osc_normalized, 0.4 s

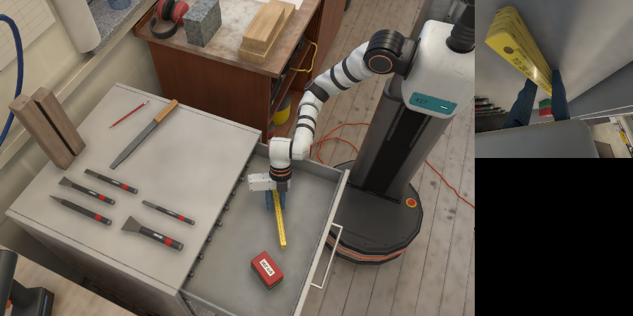R 434 -312 774, 38 21 -90, -48 88 1, 33. Camera 982 -171 1893, -49 -26 -83, -42 91 -4

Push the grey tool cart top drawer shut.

[-0.001, 0.000, 0.138, 0.000, 0.000, 0.000, 0.31]
